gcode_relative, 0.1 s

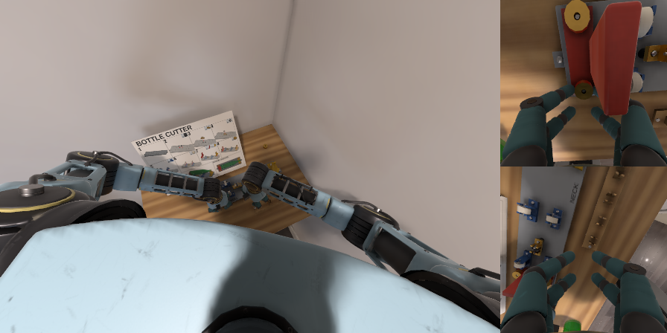R 307 41 130, 0 0 -100, -57 -82 0, 22, tips 19 -19 131, 19 19 131, -19 19 131, -19 -19 131. L 265 187 36, 0 0 -100, 51 -86 0, 24, tips 18 20 131, 19 -20 131, -19 -20 131, -19 19 131. Base. Camera 114 15 804, 44 10 -89, 22 -98 0

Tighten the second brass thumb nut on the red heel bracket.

T2 G91 G1 X0.0 Y0.0 Z0.0 A0.0 B0.0 C0.0 S21.7
T2 M100 (thumb) 0.0 4.5 0.1
T2 M100 (index) 0.0 -2.4 0.1
T2 M100 (middle) 0.0 1.0 0.0
T2 M100 (ring) 0.0 -1.0 0.0
